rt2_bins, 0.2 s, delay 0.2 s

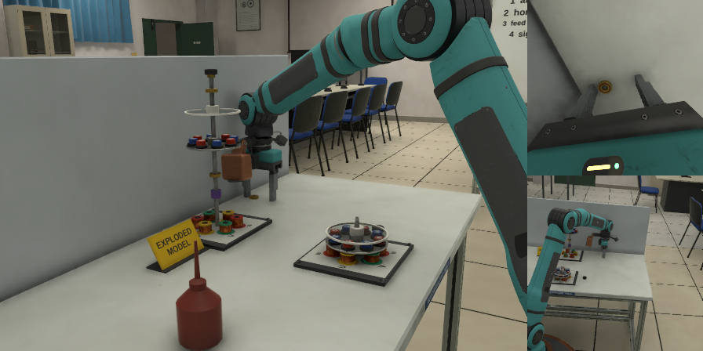R 826 -329 12, 0 0 -100, -100 -2 0, 68. Camera 152 695 358, 53 -82 -23, -84 -54 -2

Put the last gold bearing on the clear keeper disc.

0 128 128 128 128 128 128 180
